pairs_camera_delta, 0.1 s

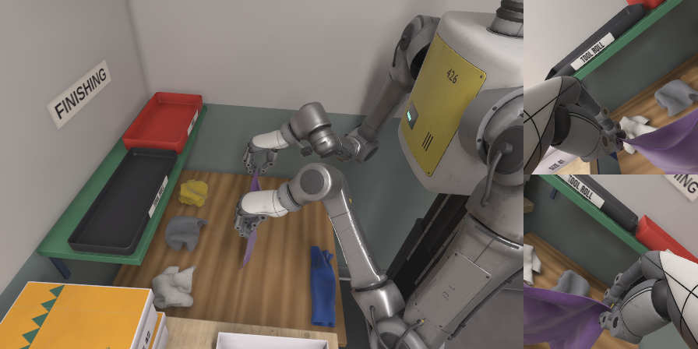R -16 -9 903, -21 72 66, -97 -21 -9, 0, tips 18 45 132, 24 61 135, 7 61 134, -11 56 131. L -32 130 745, -22 72 66, 97 21 8, 0, tips 18 -46 135, 27 -53 136, 6 -51 135, -11 -52 131. Base. Camera 885, 4 -75 -66

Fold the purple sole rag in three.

R: position x=+0 y=+0 z=+0 thumb thumb_x=+0 thumb_y=+10 thumb_z=-4 index index_x=-1 index_y=-8 index_z=-3 middle middle_x=+0 middle_y=-3 middle_z=-1 ring ring_x=+0 ring_y=+1 ring_z=+0 | L: position x=+0 y=+0 z=+0 thumb thumb_x=+2 thumb_y=-19 thumb_z=-8 index index_x=-4 index_y=+11 index_z=-5 middle middle_x=+0 middle_y=+5 middle_z=-3
